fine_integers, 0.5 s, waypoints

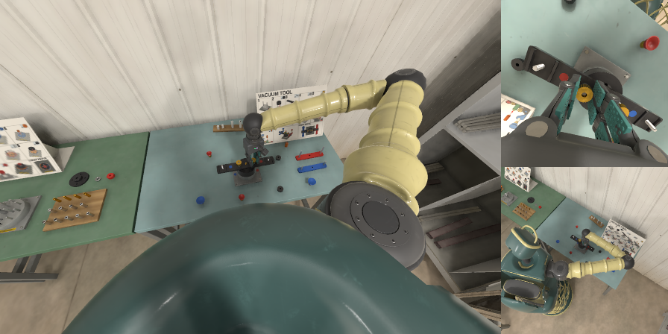R 517 -318 123, 0 0 -100, 13 99 0, 25. Base. Head -33 57. Camera 110 -39 802, 46 -30 -84, -54 -84 0
51674,-31769,12265,-2072,-31326,11,2497,0,0,0,-5733,9880

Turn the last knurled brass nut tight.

51662,-31817,12330,-4718,-31038,-34,0,0,-1,-6,-5717,9877
